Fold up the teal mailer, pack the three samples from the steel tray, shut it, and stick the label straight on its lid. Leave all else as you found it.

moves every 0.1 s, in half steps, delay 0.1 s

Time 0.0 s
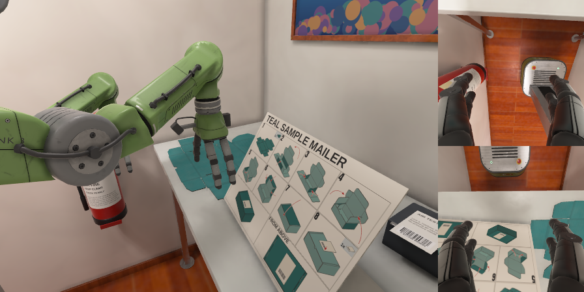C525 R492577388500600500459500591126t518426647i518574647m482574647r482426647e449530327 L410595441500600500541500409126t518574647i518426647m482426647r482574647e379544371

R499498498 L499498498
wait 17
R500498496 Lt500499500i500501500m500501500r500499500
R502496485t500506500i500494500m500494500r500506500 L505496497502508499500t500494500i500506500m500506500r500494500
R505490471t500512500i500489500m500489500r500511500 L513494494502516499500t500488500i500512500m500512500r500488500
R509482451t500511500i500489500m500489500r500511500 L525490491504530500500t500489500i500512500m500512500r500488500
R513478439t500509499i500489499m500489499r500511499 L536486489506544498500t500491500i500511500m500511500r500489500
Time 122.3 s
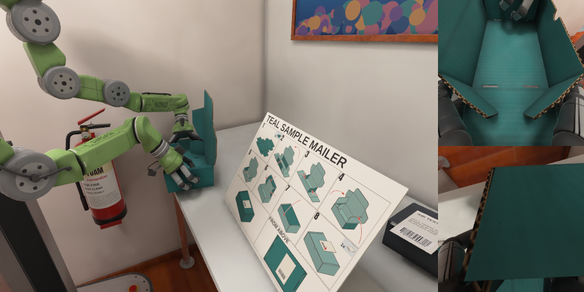C525 R473612430558581511482500598021t518479630i518516628m482510630r482477630e398556356 L458615485512570430401500483126t518587639i518410636m482415640r482585640e400543478

Rt500514493i500485492m500485489r500517492
Rt500520488i500475484m500477480r500526484
R501498498t500519489i500478485m500476481r500523486
Rt500516491i500484489r500519489
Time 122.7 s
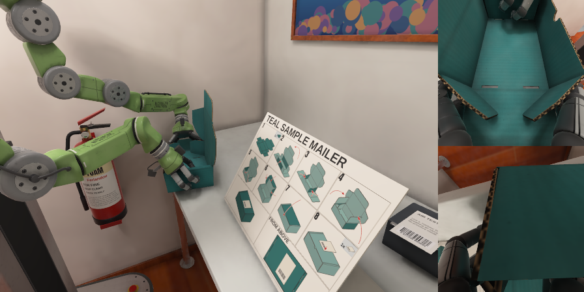C525 R473612429558581510482500598008t518485628i518509626m482507629r482485627e398556356 L458615485512570430401500483126t518587638i518409636m482415640r482585640e400543478

Rt500514492i500485490r500518491
hold
R499498502t500514491m500477480
hold
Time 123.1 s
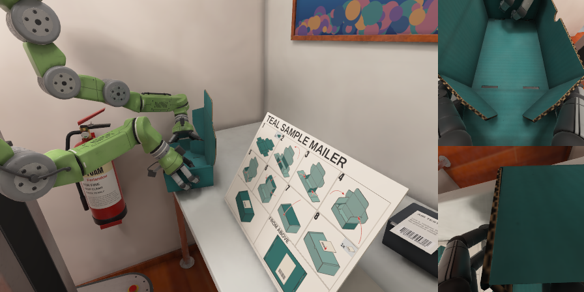C525 R473612429558581510481500598005t518486628i518508626m482507629r482486627e398556356 L458615485513570429402500482126t518587638i518409636m482415640r482585640e400543478

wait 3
R499498502
hold
R500500500
R500502500
R500502500
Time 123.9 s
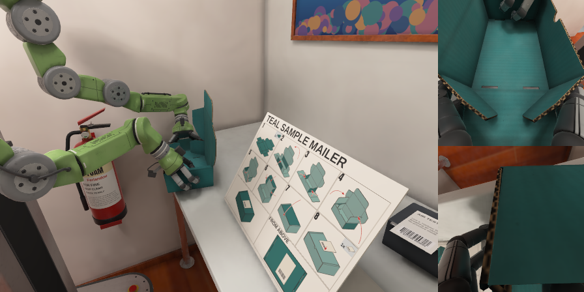C525 R473613429558581511482500598005t518486628i518508626m482507629r482486627e398556356 L458615485513570429402500482126t518587638i518409636m482415640r482585640e400543478

R500502500
R498504499
R498504499
R498506499m500477478r500517491
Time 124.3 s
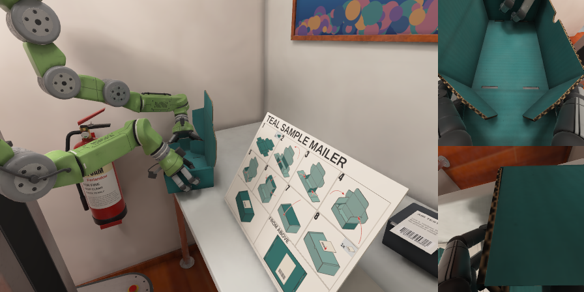C525 R473614429558581511482500598005t518486628i518507626m482507629r482486627e398556356 L459615485513570430402500483126t518587638i518409636m482415640r482585640e400543478

R498508499
R498510499
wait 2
R499516497t500511493i500489494m500481484r500512496 Lt500496502i500509505m500506503r500491504
R499520497t500508495i500493496m500485487r500507498 Li500510506m500507504r500490505
R499528497t500506497i500496499m500488490r500504501 Lm500508504r500489505
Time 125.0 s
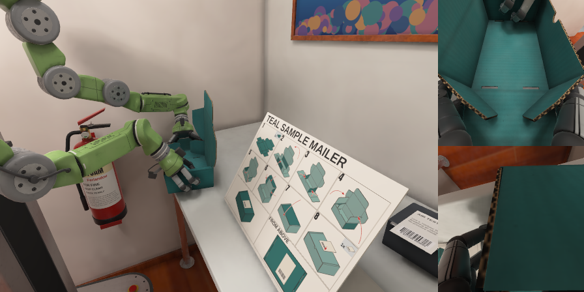C525 R473614429558581511482500598005t518486628i518507626m482507628r482486627e398556356 L458615485513570430402500483126t518587639i518409636m482415640r482585640e400543478

R499534496t500505498i500498499m500492494r500505497 Lt500495503i500510506m500508504
R497534495t500504499i500499500m500494497r500505497 Lt500496502r500491504
R498534493t500504500i500501501m500495499r500504498 Lt501497502i500509505m500506503r500492504
R498534493i500502501m500496500r500503499 Li500507504m500505502r500494503
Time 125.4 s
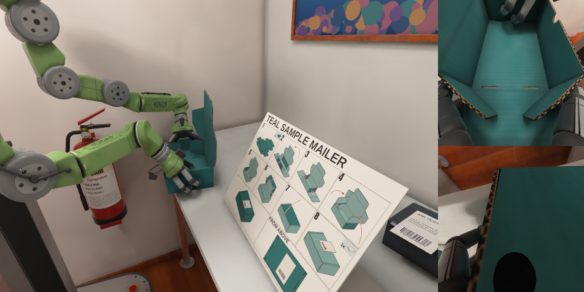C525 R473615429558581511481500598006t518485628i518506625m482506626r482484628e399556357 L458614485513570430402500482126t517587639i518410636m482416641r482583641e400543478

Rt500503499 Lt501498501i500506503m500503501r500495502
Rt500503499i500502501m500497499r500502499 Li500504502r500496502
Li500503502m500502501
L503500499500500500500r500497502
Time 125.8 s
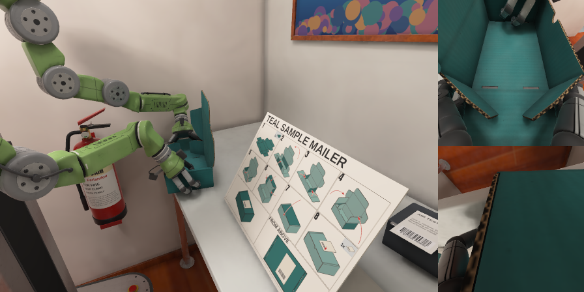C525 R473616429556582510482500598008t518484628i518508626m482506627r482484628e399556357 L458614485513570430402500482126t518587639i518411637m482416640r482583641e400543478

hold
hold
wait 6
R500522494t500508497i500494497m500491495r500509496 Lt500499501i500501501m500501501r500498501
R500518494t500514492i500486490m500483488r500518490 L500500500t500501500i500499500m500499500r500501500
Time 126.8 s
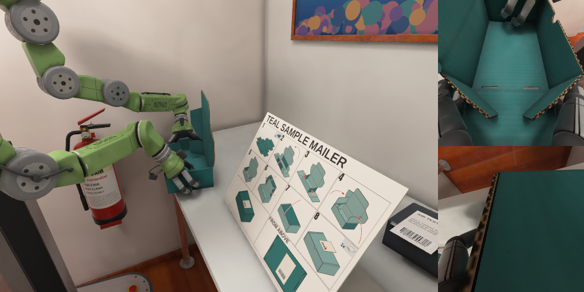C525 R473616429556583510482500598009t518484628i518509627m482506627r482484627e399556357 L458614485513570430402500482126t518587639i518411637m482416640r482584641e400543478

R500516494t500516491i500484488m500480485r500520488 L499498504504500501500t500501499i500499499m500499499r500501499
R500512494i500486490 L496494511510500501500t500502498i500499498m500498498r500502498
L494484525516500501500t500502498i500498498m500498498r500502498
Ri500485489 L490476535520500503500t500504497i500496497m500495497r500504497
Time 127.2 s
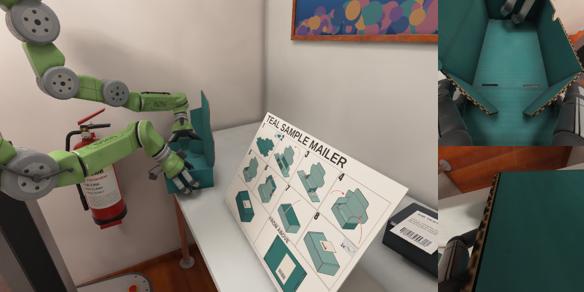C525 R473616429556583510482500598005t518486629i518507626m482506627r482485627e399556357 L458614486513572432402500482126t518588638i518410636m482415640r482585641e399543477

Rm500479484r500520487 L492480529518500504500t500505495i500493496m500492494r500510493
L494486519513500504500t500504496i500496498m500493495
L497492509508500503500t500503498i500499500r500506496
hold
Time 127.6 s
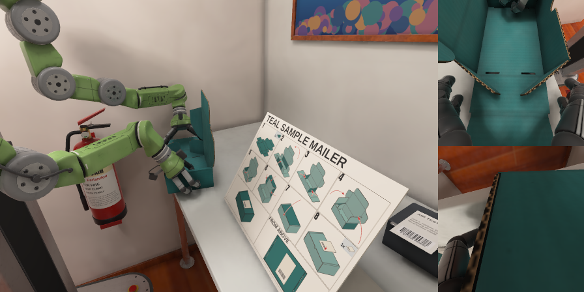C525 R473616429556582510482500598005t518486629i518507626m482506628r482485628e399556357 L456610493511580441402501482126t518593633i518404633m482408635r482592635e397542476

hold
Li500501500
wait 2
L501500498
L501502498
hold
